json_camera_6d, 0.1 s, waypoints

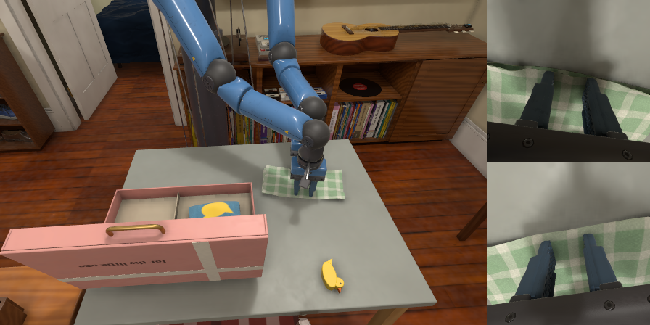R 185 86 858, 3 70 71, -99 -7 11, 34. L 196 24 923, 1 77 64, 99 7 -11, 34. Base. Camera 662, -2 -74 -68
{"right": {"position": [0.185, 0.086, 0.858], "rotation": [-0.121, 0.710, -0.694, -0.992, -0.066, 0.105], "gripper": 0.034}, "left": {"position": [0.196, 0.024, 0.923], "rotation": [0.126, -0.637, 0.761, 0.992, 0.070, -0.106], "gripper": 0.034}, "base": [0.000, 0.000, 0.000]}

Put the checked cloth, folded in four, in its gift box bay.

{"right": {"position": [0.184, 0.089, 0.861], "rotation": [-0.129, 0.710, -0.692, -0.991, -0.076, 0.107], "gripper": 0.034}, "left": {"position": [0.196, 0.026, 0.925], "rotation": [0.126, -0.639, 0.759, 0.992, 0.071, -0.105], "gripper": 0.034}, "base": [0.000, 0.000, 0.000]}
